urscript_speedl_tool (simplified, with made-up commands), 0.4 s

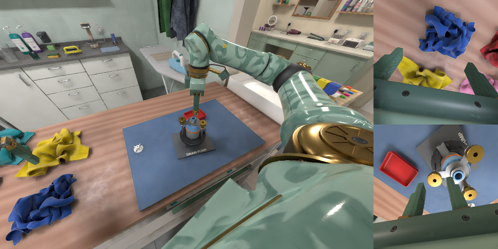R 39 304 411, 0 100 0, -10 0 -99, 38. L -461 308 128, 0 100 0, -77 0 -64, 110. Base. Head -40 46. Camera 514, 0 72 70, 100 0 0

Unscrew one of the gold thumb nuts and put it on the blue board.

right: speedl(in_tool([0.002, -0.005, 0.007, 0.00, 0.00, 0.58]), a=5)
right: rq_move(168)
left: speedl(in_tool([0.000, 0.000, 0.000, 0.00, 0.00, 0.00]), a=5)
left: rq_move(0)
set_base([0.000, 0.000, 0.000])
set_head([0.00, 0.00])
